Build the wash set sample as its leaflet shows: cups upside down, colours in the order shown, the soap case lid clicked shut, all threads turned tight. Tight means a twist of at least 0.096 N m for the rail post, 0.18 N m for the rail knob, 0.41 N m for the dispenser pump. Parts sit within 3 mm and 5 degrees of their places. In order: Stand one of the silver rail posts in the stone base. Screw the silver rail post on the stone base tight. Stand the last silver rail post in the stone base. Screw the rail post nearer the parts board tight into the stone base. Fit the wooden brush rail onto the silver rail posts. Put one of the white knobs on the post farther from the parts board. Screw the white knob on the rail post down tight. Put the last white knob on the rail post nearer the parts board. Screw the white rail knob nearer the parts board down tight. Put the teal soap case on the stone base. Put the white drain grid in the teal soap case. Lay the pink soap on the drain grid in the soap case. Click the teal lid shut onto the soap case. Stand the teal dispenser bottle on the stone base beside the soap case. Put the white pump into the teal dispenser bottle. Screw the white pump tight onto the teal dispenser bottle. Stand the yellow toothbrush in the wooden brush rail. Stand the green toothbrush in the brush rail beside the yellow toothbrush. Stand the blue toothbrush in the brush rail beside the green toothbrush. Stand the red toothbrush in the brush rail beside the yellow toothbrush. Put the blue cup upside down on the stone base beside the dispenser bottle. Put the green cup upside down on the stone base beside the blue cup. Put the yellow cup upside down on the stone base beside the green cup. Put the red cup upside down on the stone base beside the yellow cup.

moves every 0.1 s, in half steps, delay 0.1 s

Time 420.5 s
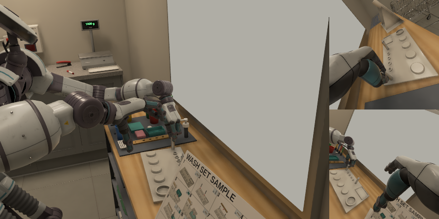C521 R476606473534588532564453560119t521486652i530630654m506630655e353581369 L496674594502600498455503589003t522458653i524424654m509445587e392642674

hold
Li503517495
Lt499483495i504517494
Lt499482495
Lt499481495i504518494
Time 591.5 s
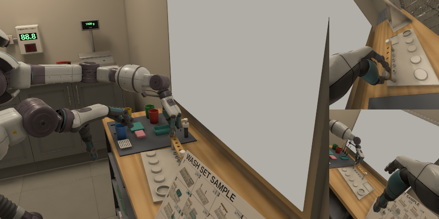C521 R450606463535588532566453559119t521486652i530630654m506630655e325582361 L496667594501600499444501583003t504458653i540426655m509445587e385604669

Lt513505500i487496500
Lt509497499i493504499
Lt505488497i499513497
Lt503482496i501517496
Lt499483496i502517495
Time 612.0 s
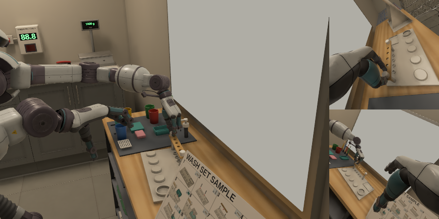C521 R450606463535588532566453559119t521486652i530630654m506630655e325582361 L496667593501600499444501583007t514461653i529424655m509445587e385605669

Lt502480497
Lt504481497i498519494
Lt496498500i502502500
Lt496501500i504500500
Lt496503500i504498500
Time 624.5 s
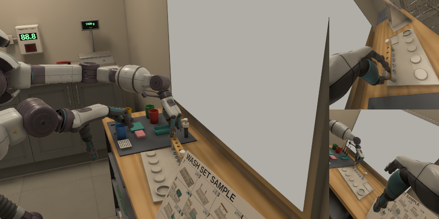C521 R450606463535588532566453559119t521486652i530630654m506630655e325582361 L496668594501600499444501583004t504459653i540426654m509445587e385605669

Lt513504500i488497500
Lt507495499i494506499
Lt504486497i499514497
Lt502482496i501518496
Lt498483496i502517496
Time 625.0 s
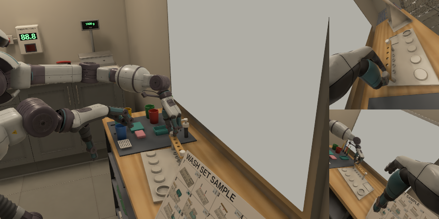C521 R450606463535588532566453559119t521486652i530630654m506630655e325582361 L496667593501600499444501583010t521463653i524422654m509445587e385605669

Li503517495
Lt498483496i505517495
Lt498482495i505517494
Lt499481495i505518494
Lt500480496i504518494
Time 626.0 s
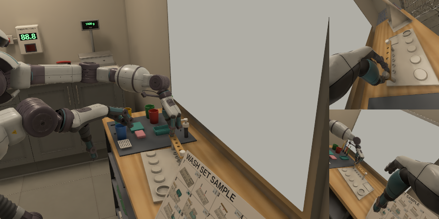C521 R450606463535588532566453559119t521486652i530630654m506630655e325582361 L496667593501600499444501583000t507456653i538429655m509445587e385605669

Lt496503500i503498500
Lt501506500i498495500
Lt509509500i492492500
Lt515509500i486491500
Lt514507500i486494500
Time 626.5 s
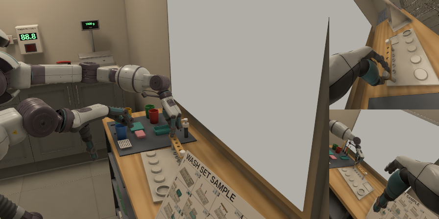C521 R450606463535588532566453559119t521486652i530630654m506630655e325582361 L496667594501600499444501583006t506461653i537424655m509445587e385605669

Lt509499499i491502499
Lt505489497i497511497
Lt503482496i501517496
Lt499483496i503517495
hold
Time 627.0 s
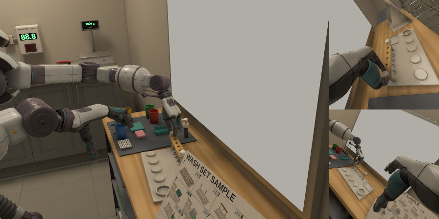C521 R450606463535588532566453559119t521486652i530630654m506630655e325582361 L496667593501600499444501583009t521463652i523422654m509445587e385605669

Lt498483496i504517495
Lt498482496i504517495
Lt498481496i505518495
Lt499480496i504518495
Lt500480496i503519494
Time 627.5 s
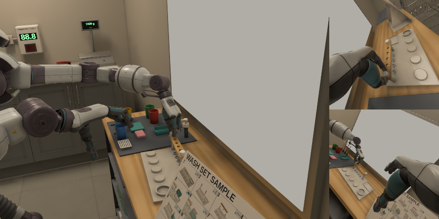C521 R450606463535588532566453559119t521486652i530630654m506630655e325582361 L496667593501600499444501583007t515461653i528423655m509445587e385605669

Lt501480496i501519494
Lt502480496i500519494
Lt504485498i498515496
Lt500491499i500509498
Lt494497499i503502499
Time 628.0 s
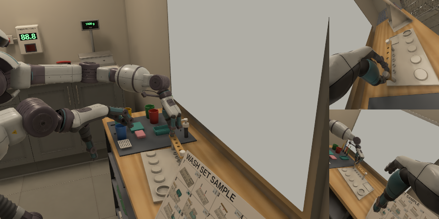C521 R450606463535588532566453559119t521486652i530630654m506630655e325582361 L496667594501600499443501582001t511458654i538428655m509445587e385605669

Lt492499499i504500499
Lt497503499i500496500
Lt506508499i493492500
Lt513510500i486491500
Lt515508500i486493500
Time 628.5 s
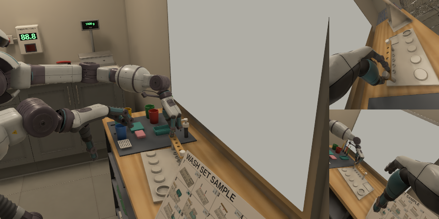C521 R450606463535588532566453559119t521486652i530630654m506630655e325582361 L496667593501600499444501583005t506460653i538424655m509445587e385605669

Lt499499500i501500500
Lt503500500i496498500m500501505
Lt504501500m500501506
Lt507501500i494499500
Lt503503500i496498500
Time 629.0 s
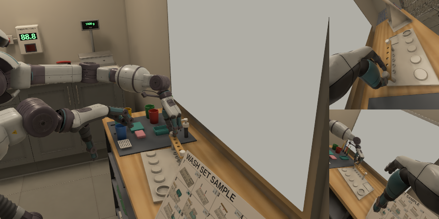C521 R450606463535588532566453559119t521486652i530630654m506630655e325582361 L496667593501600499444501583013t518466653i526418655m509446591e385605669

Li498498500
L500490500
L500478500502500501500
L500472500
L498474499501500503500
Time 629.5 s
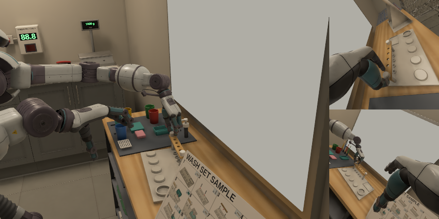C521 R450606463535588532566453559119t521486652i530630654m506630655e325582361 L496665594501600500444501583017t521468653i523416655m509446593e385604669

L500484500
hold
hold
hold
hold
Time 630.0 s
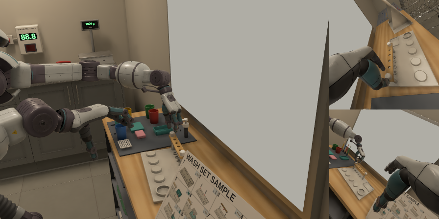C521 R450606463535588532566453559119t521486652i530630654m506630655e325582361 L496661593500600500444500583017t521468653i523415655m509446593e386602669

Lt500504501i500495501m499500503
Lt500515502i500482502m499500519
Lt500531502i503469502m498478546
Lt501537499i507464498m499440555
Lt501530496i509474496m502427537
Li508486497m502456513
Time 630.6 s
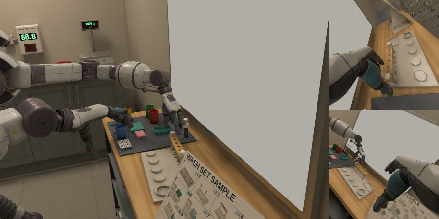C521 R450606463535588532566453559119t521486652i530630654m506630655e325582361 L496662593500600500444500583090t521503655i527379656m507407650e386602669

Lm502477500
hold
hold
Lm500498500
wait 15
Lt500492501i500503500m500503500
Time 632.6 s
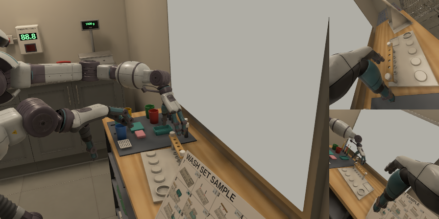C521 R450606463535588532566453559119t521486652i530630654m506630655e325582361 L496661593500600500444500583119t522514652i533372654m509370654e386602669

Lt500488501i500506500m500506500
Lt500486501i500508500m500509500
Lt500488501i501508499m500510500
Lt499489500i501508499m500511500
Lt499489500i500509500m500511500
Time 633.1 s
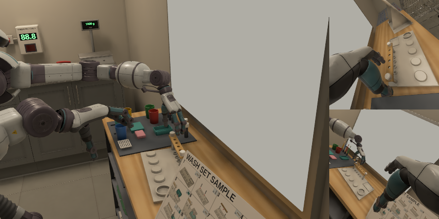C521 R450606463535588532566453559119t521486652i530630654m506630655e325582361 L496661593500600500444500583094t522497653i534383655m509381654e386602669

Lt500489500i500510500m500511500
Lt500489500i500510500m500511500
Lt500490500i500511500m500511500
Lt500491500i500511500m500511500
Lt500492500i500511500m500511500
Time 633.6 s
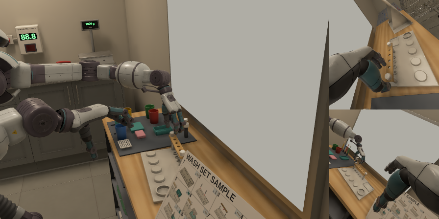C521 R450606463535588532566453559119t521486652i530630654m506630655e325582361 L496661593500600500444500583061t521480653i534400655m509399654e386602669

Lt500492500i500511500m500511500
Lt500492500i500510500m500511500
Lt500498500i500505500m500505500
Lt500498500i500504500m500504500
Li500501500m500501500
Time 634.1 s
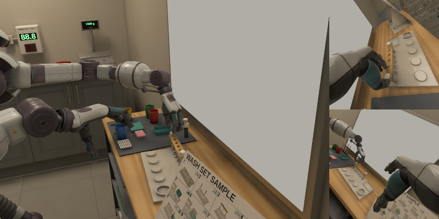C521 R450606463535588532566453559119t521486652i530630654m506630655e325582361 L496661593500600500444500583036t521471653i534415655m509414654e386602669

Lt500501500m500500501
Lt500498500m500501500
L500502500t501495499i500503499m500503499
L498508499t500499500i500501500m500501500
L498516499i500499500
L497518501t500501500i500499500
L497518501
L498518499
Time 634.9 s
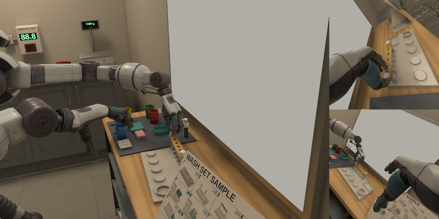C521 R450606463535588532566453559119t521486652i530630654m506630655e325582361 L496664593500600500444500583034t521469653i534415654m509415655e386603669

L498516499
L500508500
L500502500
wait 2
Lt500499500i500501500m500503499
Lt500496500i500504500m500506499
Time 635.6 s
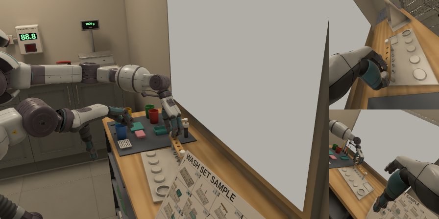C521 R450606463535588532566453559119t521486652i530630654m506630655e325582361 L495667593500600500444500583033t522469653i534416654m509415655e385605669

Lm500505500
Lt500497500i500504500m500504500
Lt500497500i500504500m500504500
Li500504500m500505500
Lt500497500i500504500m500504500
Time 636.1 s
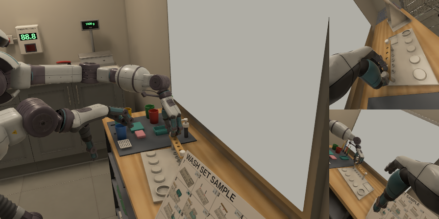C521 R450606463535588532566453559119t521486652i530630654m506630655e325582361 L495667593500600500444500583022t522464653i534422654m509423654e385605669

Lt500502500i500504500m500499500
Li500504500
Lt500492498i499503499m500505498
Lt501480495i498508497m499511496
Lt502479494
Lt502478493i499510496m499511495
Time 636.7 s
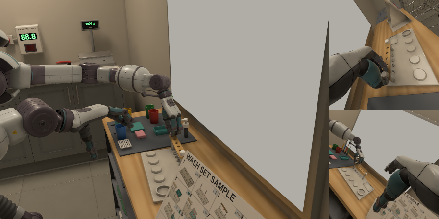C521 R450606463535588532566453559119t521486652i530630654m506630655e325582361 L495667593500600500444500583016t521462653i533425654m509425654e385605669

Lt503477492i498511496m500512495
Lt503474491i498512495m500513494
Lt502477493i498510497m499512496
Lt502478493m499511496
L500500500500502500500
L500500500500508500500t503476492i498511496m500512495
L500500500500514500500t503474491i498512495m499513494e508498493
L500500500500516500500t502478493i498510496m499511495
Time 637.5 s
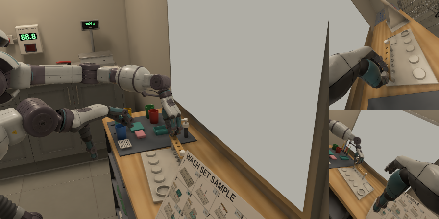C521 R450606463535588532566453559119t521486652i530630654m506630655e325582361 L495667593500600500447500585016t522461653i533425654m509425654e386605668

L500500500500516500500
L500500500500516500500
L500500500500516500500i498512496
L500500500499516502500t500474491i498513496m500512495
L499500497502516501500t499471489i498515495m500513494
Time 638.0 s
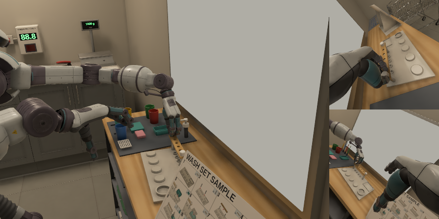C521 R450606463535588532566453559119t521486652i530630654m506630655e325582361 L496667594500600500460501592015t524461653i533424654m508426654e388606666

L499500497502516501500t499469488i498517494m500514493
L498500499500516500500
L498500499500516500500t498469488
L498500499500516500500
L498500499499512502500
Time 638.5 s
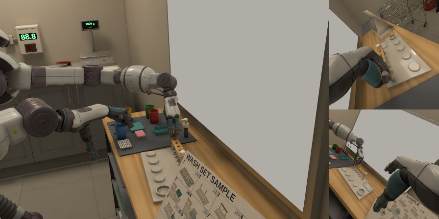C521 R450606463535588532566453559119t521486652i530630654m506630655e325582361 L496667594501600500474500597014t525461653i534425654m509426654e390607663

L499500497499508502500
L497500496502506501500t496470488i497516494
L496500498502506501500
L498500499500506500500
L498500499500498500500
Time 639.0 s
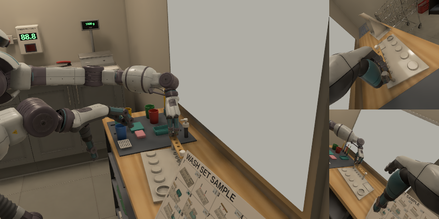C521 R450606463535588532566453559119t521486652i530630654m506630655e325582361 L496667594500600500480500598014t525461653i534425654m509427654e392608661

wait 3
Lt495470488
hold
L500500500500504500500
L500500500500510500500
L500498500500514500500
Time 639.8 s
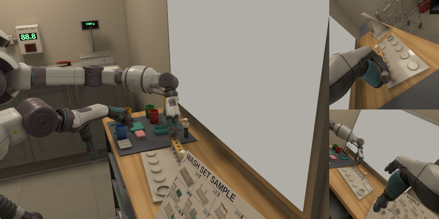C521 R450606463535588532566453559119t521486652i530630654m506630655e325582361 L496667594500600500479500598015t525461653i534425654m509426654e392608661

L501498498500516500500t494470488m499513494
L501500498500516500500
L499498497500516500500
L501498498500516500500
L501500498500518500500t493470488
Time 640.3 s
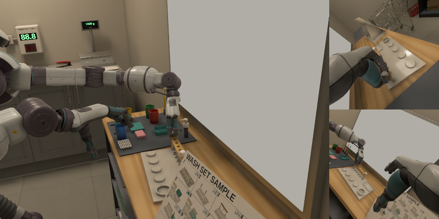C521 R450606463535588532566453559119t521486652i530630654m506630655e325582361 L496667594500600500492500600014t525460653i534425654m508427654e394608658

L501498498502516501500
L501498498502512501500
L501500498500508500500t492470487
L500500500500498500500
hold
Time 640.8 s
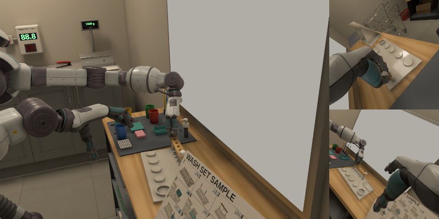C521 R450606463535588532566453559119t521486652i530630654m506630655e325582361 L496667594500600500503500600014t525460653i534425654m508427654e397608654

hold
Lt491471488i498515494
hold
Lt495477491i498512496m500511495
Lt497491497i499504499m500504498
Lt500501500i499499500m500499500
Li499499500
Lt499500500i499499500m500499500
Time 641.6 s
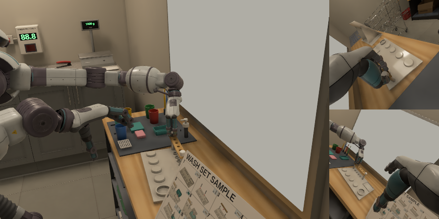C521 R450606463535588532566453559119t521486652i530630654m506630655e325582361 L496667594500600500501500600017t525462653i534424654m507426654e396608655

L500500500500502500500t499500500i500499500m500499500
Lt499502500i500497500m500497500
Lt498506500i500493500m500492500
Lt497511500i500490500m501486500
Lt497508500m501490500
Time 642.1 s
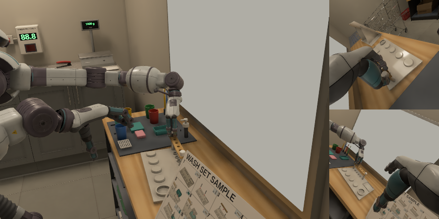C521 R450606463535588532566453559119t521486652i530630654m506630655e325582361 L496667594500600500502500600028t524467653i534418654m507419654e397608655

Lt498504500
hold
hold
L500492500
L500482500
L499468502
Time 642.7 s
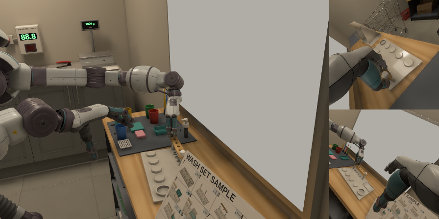C521 R450606463535588532566453559119t521486652i530630654m506630655e325582361 L496666594500600500502500600041t522473653i534412654m508412654e397608655

L499460502
L498458504
L497460505500498500500
L495468518500496500500e491480518
L492478532500494500500
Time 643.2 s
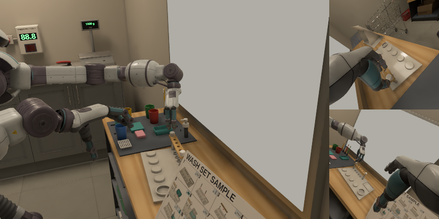C521 R450606463535588532566453559119t521486652i530630654m506630655e325582361 L496656595500600500501500600041t522473653i534412654m508411654e396604656

L485488553500492500500
L478494575499490502500
L474498588499488502500e451496553
L472502594500486500500e448494556
L472502596500486500500e448498551
